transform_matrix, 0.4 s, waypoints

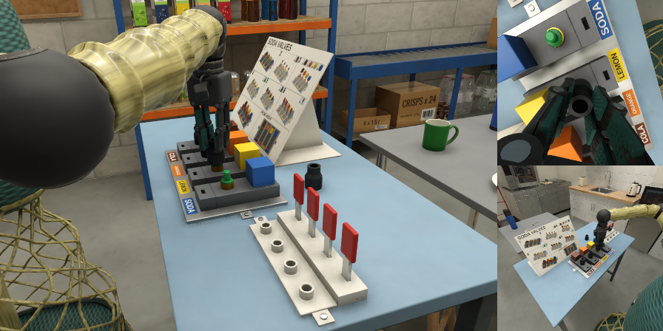R 570 -226 109, 1 0 -100, -77 64 -1, 25. Base. Camera 445 -998 405, 23 88 -42, 96 -27 -4
matrix: -0.636 -0.771 0.009 0.570 -0.771 0.636 -0.003 -0.226 -0.004 -0.009 -1.000 0.109; gripper: 0.025
base: 0.000 0.000 0.000

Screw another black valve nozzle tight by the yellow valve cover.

matrix: -0.710 -0.704 0.011 0.570 -0.704 0.710 -0.002 -0.227 -0.006 -0.010 -1.000 0.091; gripper: 0.000
base: 0.000 0.000 0.001
